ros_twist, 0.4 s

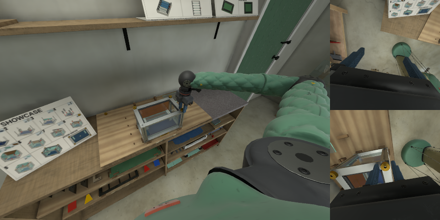R 544 -373 1050, 0 0 -100, -100 -4 0, 34. L 496 601 1434, 0 0 -100, 0 -100 0, 110. Base. Head -27 43. Camera 131 -36 1535, 65 -33 -69, -45 -89 0

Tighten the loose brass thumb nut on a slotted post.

right_twist: {linear: {x: 0.000, y: 0.001, z: -0.001}, angular: {x: 0.00, y: 0.00, z: 2.00}}
right_gripper: {position: 0.034}
left_twist: {linear: {x: 0.000, y: 0.000, z: 0.000}, angular: {x: 0.00, y: 0.00, z: 0.00}}
left_gripper: {position: 0.110}
cmd_vel: {linear: {x: 0.000, y: 0.000}, angular: {z: 0.000}}
head: {pan: 0.00, tilt: 0.00}
